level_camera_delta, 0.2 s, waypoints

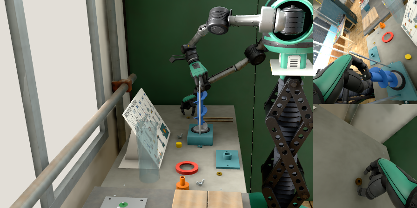R 159 765 2069, 0 100 0, -87 0 48, 26, tips 15 18 124, 15 75 125, 6 43 74, -10 40 66, -21 39 59. L 197 518 1750, 23 97 3, -15 0 99, 22, tips 16 -27 124, 24 -64 125, 6 -65 125, -9 -40 63, -21 -39 57. Base. Camera 795, -2 32 95, 100 5 0

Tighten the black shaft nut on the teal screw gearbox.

R500499500500500500500t500500500i500500500m500500500r500500500l499500500 L500499501500557501485t500486497i499508498m500505498r500500498l501500497
